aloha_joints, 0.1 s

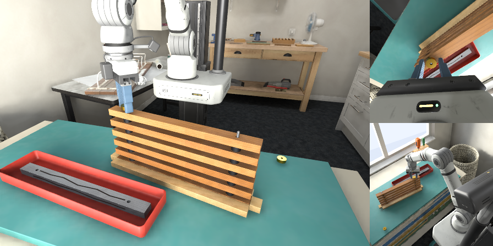R joints -5 31 98 0 51 -137, 605 47 216, 0 0 -100, 61 79 0, 36. Torso joints 546. Base. Camera 1041 370 429, -84 -30 -45, -34 94 1
[-0.086, 0.533, 1.715, -0.004, 0.897, -2.396, 0.33, 0.546, 0.000, 0.000, 0.000]

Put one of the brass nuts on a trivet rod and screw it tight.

[-0.087, 0.532, 1.716, -0.004, 0.896, -2.500, 0.33, 0.546, 0.000, 0.000, 0.000]
